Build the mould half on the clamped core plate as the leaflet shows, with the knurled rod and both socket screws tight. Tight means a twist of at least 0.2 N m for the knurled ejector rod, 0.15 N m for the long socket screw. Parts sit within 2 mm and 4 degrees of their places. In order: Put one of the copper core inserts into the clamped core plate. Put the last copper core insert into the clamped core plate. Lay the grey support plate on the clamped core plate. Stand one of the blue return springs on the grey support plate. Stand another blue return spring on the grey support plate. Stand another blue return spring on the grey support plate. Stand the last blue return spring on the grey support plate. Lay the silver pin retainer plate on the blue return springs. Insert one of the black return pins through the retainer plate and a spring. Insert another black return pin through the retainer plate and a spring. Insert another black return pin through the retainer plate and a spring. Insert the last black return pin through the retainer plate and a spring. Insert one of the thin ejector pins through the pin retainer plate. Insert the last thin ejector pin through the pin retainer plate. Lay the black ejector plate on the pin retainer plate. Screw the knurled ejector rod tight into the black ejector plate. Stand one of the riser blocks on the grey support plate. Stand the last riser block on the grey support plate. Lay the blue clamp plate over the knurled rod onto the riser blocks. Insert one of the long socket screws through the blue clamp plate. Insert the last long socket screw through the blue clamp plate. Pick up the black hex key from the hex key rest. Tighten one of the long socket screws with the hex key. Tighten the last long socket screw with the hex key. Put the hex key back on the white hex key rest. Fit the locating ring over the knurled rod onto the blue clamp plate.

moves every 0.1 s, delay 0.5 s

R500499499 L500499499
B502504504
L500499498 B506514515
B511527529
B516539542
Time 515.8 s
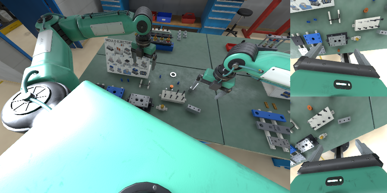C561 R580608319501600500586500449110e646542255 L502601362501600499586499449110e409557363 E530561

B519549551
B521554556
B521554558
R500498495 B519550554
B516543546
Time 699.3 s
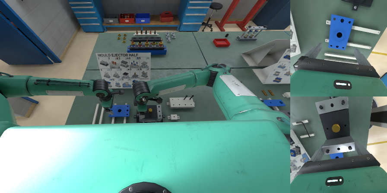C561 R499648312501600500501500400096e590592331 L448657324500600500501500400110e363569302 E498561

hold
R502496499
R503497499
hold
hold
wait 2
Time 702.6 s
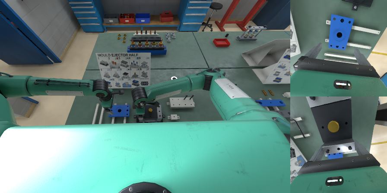C561 R496658312500600500501500400096e587597330 L448657324500600500501500400110e363569302 E498561

R501502499
R501502499
R502501499
R502501499
R502500499
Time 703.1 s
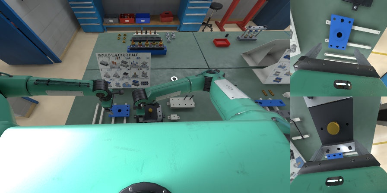C561 R497661312500600500501500400096e588598329 L448657324500600500501500400110e363569302 E498561

hold
hold
R501496499
hold
hold
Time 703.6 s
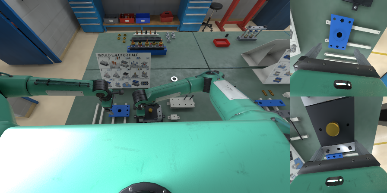C561 R497663312500600501501501400096e588599329 L448657324500600500501500400110e363569302 E498561

hold
R501499499500500500514
hold
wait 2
R501499499 L502501499
R502490499 L505510499
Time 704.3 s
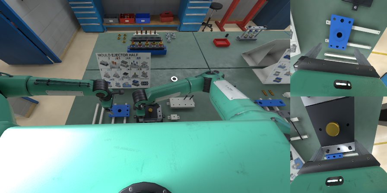C561 R497663312500600501501501400096e587599329 L448657324500600500501500400110e363569302 E498561

R503479499 L508520498
R506465501501498500500 L510528498
R513458504500493500500 L511531498
R531473512500484500500 L508526498
R549495518500476500500 L504517498
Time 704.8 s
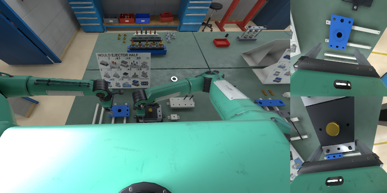C561 R497663312500600500501500400110e587599329 L448657324500600500501500400110e363570302 E498561

R558505520500472500500 L502508499
R559507521500471500500 L502503499
R557507521500471500500
R557507522500471499500
R556508522500471499500
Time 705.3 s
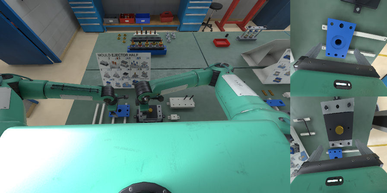C561 R504648315500600501514501401110e595589331 L453672323500600500501500400110e369579306 E498561

R557508522500471500500e540479470
R557507521500471500500e536479470
R557507522501471500500
R556507521501471500500
R553506520500473499500
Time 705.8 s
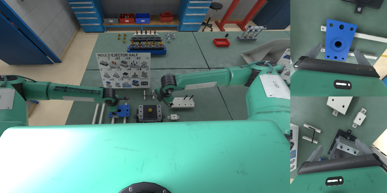C561 R535651327500600501563501422110e625577319 L452675323500600500501500400110e369580306 E498561

R546505518500476499500
R537505514500481499500
R525503509501487500500
R515501506501491500500
R509500503500495499500
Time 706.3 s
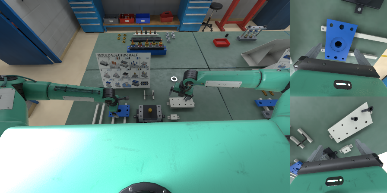C561 R566656339499600500594501467110e645567301 L452675323500600500501500400110e369580306 E498561

R505500501500498499500
R501499500500499500500
hold
R499499499
hold
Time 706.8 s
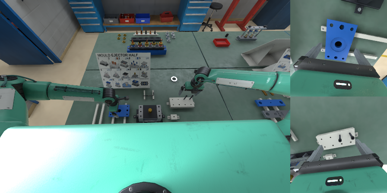C561 R584658346499600500600501498110e650564293 L452675323500600500501500400110e369580306 E498561

hold
hold
R498499499 L499499499
L498500499
R498499499
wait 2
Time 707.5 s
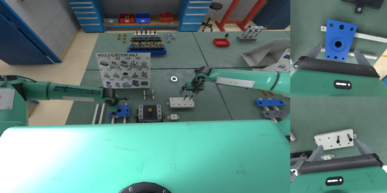C561 R585659347500600500600500501110e651564292 L452675323500600500501500400110e369580306 E498561

hold
R500498499500500500460 L501508500
R500498499500500500460 L502516501e508506506
R500499499500500500460 L502518500
R500499499500500500460 L500516499
R499499499500500500460 L500511498
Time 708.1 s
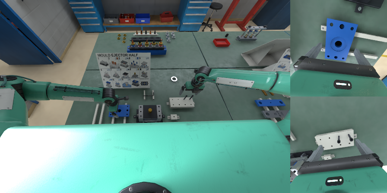C561 R585659347500600500600500501110e650564293 L452675323500600500501500400110e369580306 E498561

R499499498 L499504499
hold
hold
hold
hold
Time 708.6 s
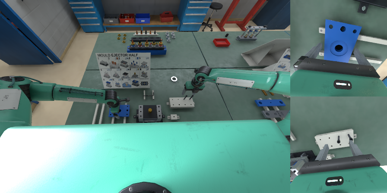C561 R585658346499600500600501501070e650564293 L453682324500600500501500400110e371583307 E498561

hold
L500500499500500500460
L500500499500500500460
L500499499500500500460
L500499500500500500490
L500493499500500500490
L499482499500500500490
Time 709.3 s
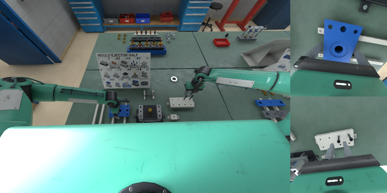C561 R585659346499600500600501501030e651564293 L452684324500600500501500400110e372584307 E498561

L500465500
L501448500
L507435498
L515434497e502471510
L529446495e517481521
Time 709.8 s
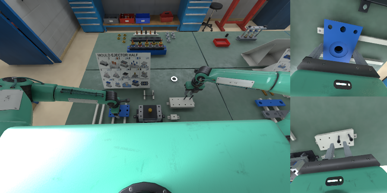C561 R585658346499600500600501501030e651564292 L452683323500600500501500400096e372584307 E498561

L545463493e533494532
L556476491e546504538
L559483490e554506538
L559486489e558508534
L559487490501501500500e560507531
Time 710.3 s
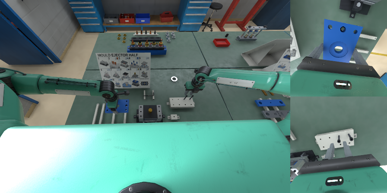C561 R585658346500600500600500501030e651564293 L457656323500600500502500400096e369573308 E498561

Re498497504 L557487489e561505526
L556487490e559505520
L551488491e553502515
L543490492e546501510
L529494494e530502505
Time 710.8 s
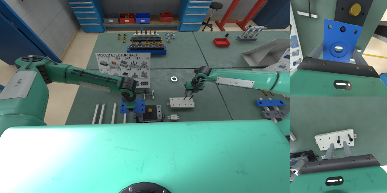C561 R585658346499600500600501501030e650564292 L491647317500600500501500400096e400575329 E498561

L514501496e516504501
L502504498e506504499
L498501499e502502499
L498497499e500499500
Le500497501
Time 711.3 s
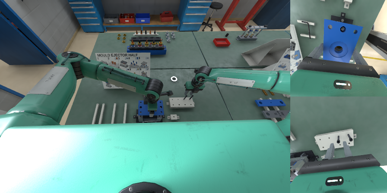C561 R584659346499600500600501501030e650563293 L515644313500600500501500400096e423578336 E498561

hold
hold
L499494499
L497494499
L495495499
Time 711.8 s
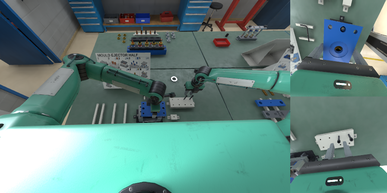C561 R585658346499600500600501501030e650563293 L517647312500600500501500400096e428580336 E498561

L494495498
L494495498
L494495498
L493496498500499500500
L493496498
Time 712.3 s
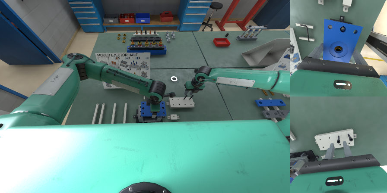C561 R584658346499600500600501501030e650563293 L517647312500600500501500400096e427580336 E498561

L493495498
L495496498
L497498498
L499500498
L499500499
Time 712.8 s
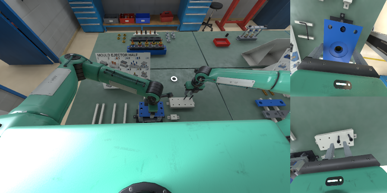C561 R584658346499600500600501501030e650563293 L514647312500600499502499400096e424580335 E498561

L499500499
L499499498
L499499498
L499500498
L499500499
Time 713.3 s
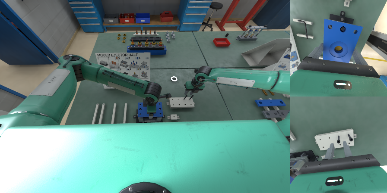C561 R585658346499600500600501501030e650563293 L512650312500600500502500400096e423581335 E498561

L499500499
L499499499
L499500498
L499500499
L499500499
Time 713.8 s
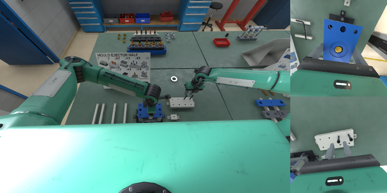C561 R585658346499600500600501501030e650563293 L512652312500600499502499400096e423582334 E498561

L499499498
L499499498
L500500498
hold
hold
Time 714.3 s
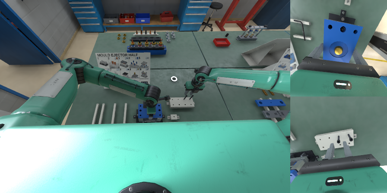C561 R585658346499600500600501501030e650563293 L512656312500600500502500400096e423584334 E498561

R500506499
R499512499501500499500
R499514499
R500512499
R500507499
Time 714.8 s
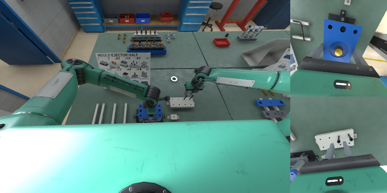C561 R585658346499600500600501501030e650563293 L513657312500600499501499400096e423585334 E498561

hold
hold
R499499499
hold
hold
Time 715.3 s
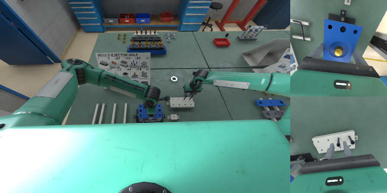C561 R585665346500600501600500501030e649566294 L513657312500600500501500400096e423585334 E498561

L499494499
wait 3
R499498498500500500470 L499499499500500500514
hold
hold
L499500499
L499500499
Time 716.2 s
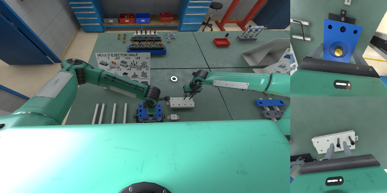C561 R585665346500600501600500501030e649566294 L512656312500600500502500400096e423585333 E498561

R499491499 L499492498
R498480499 L498482499
R496471497 L491477502501490500500
R491466494 L482478505501477500500
R474467486 L475486508500468500500
R456471476 L472496510500463499500
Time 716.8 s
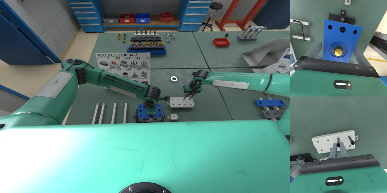C561 R585665346500600500600500501011e649566295 L512656312500600499502499400110e423585334 E498561

R448474471e484496524 L471502511500461500500e468506488
R447474470e480494529 L471503511500462500500
R446474469 L472502510501462500500
R447474469499500500500 L472502510501462500500
R447474469 L472502510500461500500
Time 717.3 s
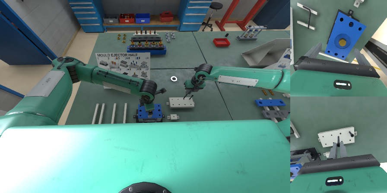C561 R579651344500600501600500501011e650562293 L506647315500600500531500405110e414582333 E498561

R448475470 L472502510500461500500
R453477473e459494536 L471502511500461500500
R461481477 L471502511501462500500e474502482
R474492484 L472502510501462500500e476500482
R487503491 L473501510501462500500
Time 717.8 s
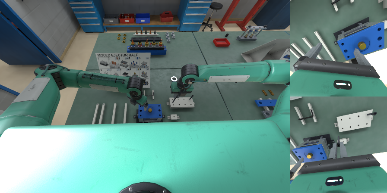C561 R551637328501600501600499501011e639560309 L491649322500600500587500451110e398586325 E498561

R496507496 L474502511500461500500
R500504498 L474502511500461500500
R501502499 L473502511500461500500
L472502511501462500500e482499482
L472502511501462500500e483498483
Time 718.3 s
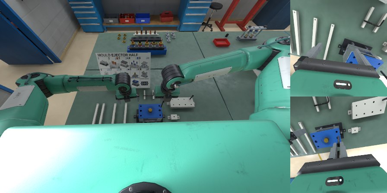C561 R529627315501600500600499501011e619558326 L475650328500600500597500523110e384589315 E498561

L473502511500462500500e485499484
L476502509500467500500e487500485
L480502508501472500500e490499488
L487506505501481500500
L493510503500490500500
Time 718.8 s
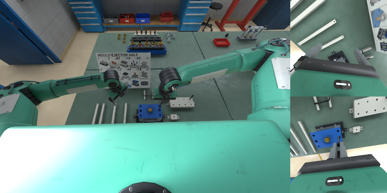C561 R527629315500600500600500501011e618560327 L460652335500600500556500583110e372590304 E498561

L498509501500496500500
L500504499
L501501498
hold
hold
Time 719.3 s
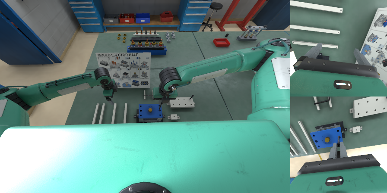C561 R527629315500600500600500501011e618560327 L448654340500600500502500600110e366590296 E498561

hold
hold
hold
hold
R501499499 L501498499
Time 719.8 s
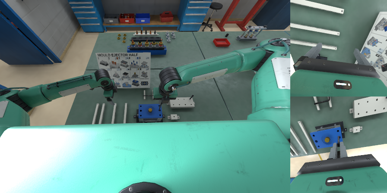C561 R527629315500600500600500501011e618560327 L447657340500600500499500600110e366591296 E498561

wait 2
R501500498
hold
R501500497
R501501496
R501502495
R501503494
R500503495
R500504497
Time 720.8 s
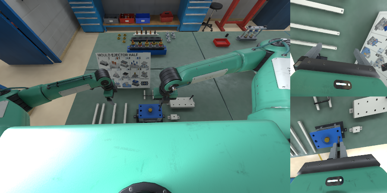C561 R528629315500600500600500501011e618560327 L447656340500600500499500600110e366591296 E498561

R500505498
R501505499
R501505499
R500504499
R500503499
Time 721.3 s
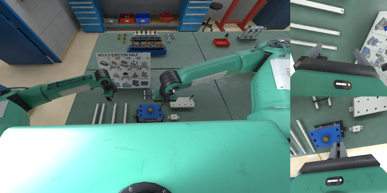C561 R528631313500600500600500501011e618561327 L447656340500600500499500600110e366591296 E498561

R501503499
R501503499
R501503499
R500504499
R500505498
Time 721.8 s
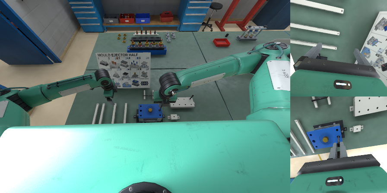C561 R528634312500600500600500501011e618563327 L447656340500600500499500600110e366591296 E498561

R500505498
R501505499
R501505499
R500504499
R500504499
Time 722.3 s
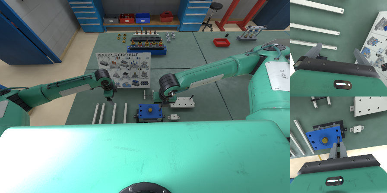C561 R528636313500600500600500501011e617565327 L447656340500600500499500600110e366591296 E498561

R501505499
R501505499
R500505499
R500505499
R500505499
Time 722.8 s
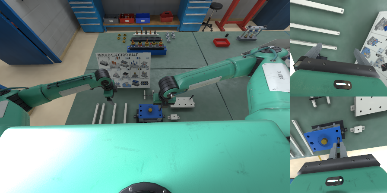C561 R528639312500600500600500501011e617567327 L447656340500600500499500600110e366591296 E498561

R500505499
R501505499
R501505499
R501505499
R500505498
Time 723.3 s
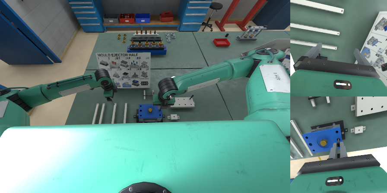C561 R528642313501600500600499501011e617569327 L447656340500600500499500600110e366591296 E498561

R500505498
R500505499
R501505500
R501505499
R500505499
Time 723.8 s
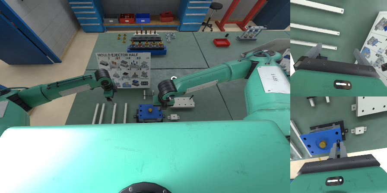C561 R528645313500600500600500501011e617571326 L447656340500600500499500600110e366591296 E498561

R500504499
R500504498
R501505498
R501505499
R500505500
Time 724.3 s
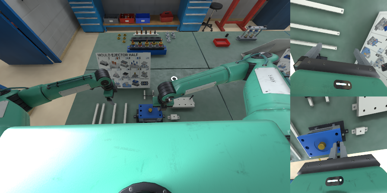C561 R528649313501600500600499501011e617573326 L447656340500600500499500600110e366591296 E498561

hold
hold
hold
R501499498500500499520 L501500499500500500460
L501500499500500500460
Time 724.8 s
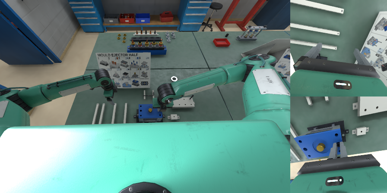C561 R528652312500600500600500501011e617574326 L447656340500600500499500600110e366591296 E498561

L500499499500500500460
L500499499500500500460
L500499499500500500466
hold
hold
